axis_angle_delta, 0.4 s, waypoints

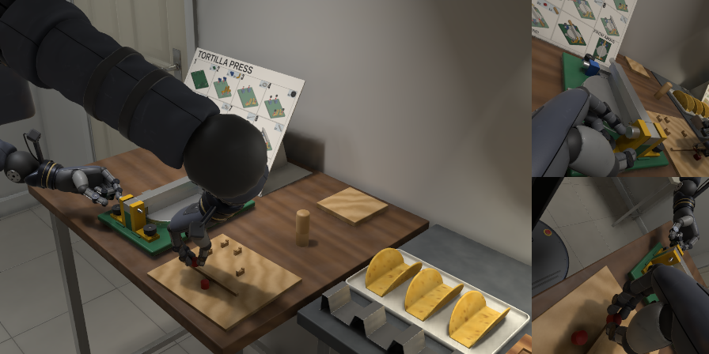R 326 -212 53, 17 7 -98, -38 92 0, 8, tips 15 33 124, 24 55 125, 6 58 125, -9 40 62, -21 39 56. L 304 68 75, 6 -95 -31, -100 -6 0, 9, tips 16 -29 124, 15 -64 125, 7 -43 74, -10 -40 66, -21 -39 60. Base. Camera -185 -988 699, 59 66 -46, 75 -66 0

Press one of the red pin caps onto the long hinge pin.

right position: 0.0 3.0 1.7; rotation: -0.13 0.65 -0.75 27.1; gripper: 0.0; thumb: 0.1 0.9 -0.3; index: -0.1 -0.5 -0.2; middle: 0.0 -0.5 -0.2; ring: 0.0 0.0 -0.3; little: 0.0 0.0 -0.2
left position: 0.0 0.0 0.0; gripper: 1.0; thumb: 0.0 -0.1 0.0; index: 0.0 0.0 0.0; middle: 0.0 0.0 0.0; ring: 0.0 0.0 0.0; little: 0.0 0.0 0.0
base: 0.0 0.0 0.0
